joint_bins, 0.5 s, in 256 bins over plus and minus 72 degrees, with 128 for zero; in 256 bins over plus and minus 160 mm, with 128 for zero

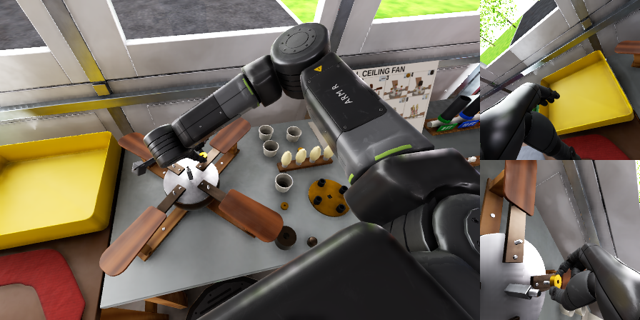R joints 94 18 -117 101 -128 91 -89, 477 -125 142, -6 -44 -90, 99 -15 0, 8, tips 15 31 124, 16 63 125, 7 45 63, -10 43 56, -22 42 51. L joints 121 77 -110 116 76 -67 43, 447 351 325, 0 0 -100, -100 0 0, 96, tips 15 12 123, 21 -106 124, 4 -106 125, -13 -107 122, -28 -104 102. Torso joints 365. Base. Head -28 52. Camera 60 -33 650, 54 -29 -79, -47 -88 0

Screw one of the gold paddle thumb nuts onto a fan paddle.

127 128 127 129 127 128 130 0 128 128 128 128 128 128 128 128 128 128 128 128 128 128 128 128 128 128 128 128 128 128 255 128 128 128 128 128 128 128 128 128 128 128 128 128 128 128 128 128 128 128 128 128
